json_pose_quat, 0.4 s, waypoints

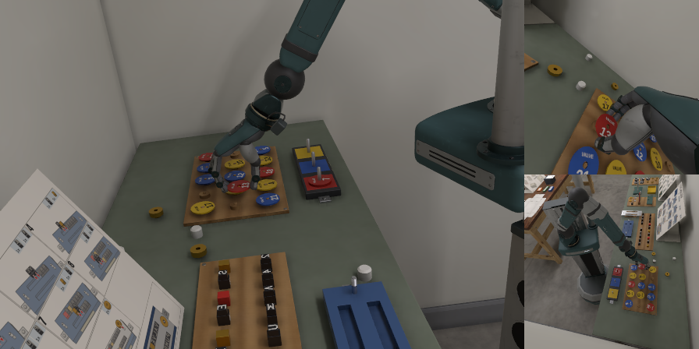R 321 481 59, 0 0 -100, 50 86 0, 43, tips 15 17 124, 22 75 125, 4 75 125. Base. Camera -568 743 508, 85 -30 -42, -38 -92 -11
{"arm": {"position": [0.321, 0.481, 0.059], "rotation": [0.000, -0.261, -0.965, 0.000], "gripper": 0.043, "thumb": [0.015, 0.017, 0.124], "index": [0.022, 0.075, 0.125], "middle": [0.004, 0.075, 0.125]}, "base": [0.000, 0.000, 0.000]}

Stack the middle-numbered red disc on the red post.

{"arm": {"position": [0.313, 0.344, 0.074], "rotation": [0.003, -0.327, -0.945, 0.000], "gripper": 0.028, "thumb": [0.016, 0.028, 0.122], "index": [0.021, 0.068, 0.124], "middle": [0.004, 0.072, 0.124]}}
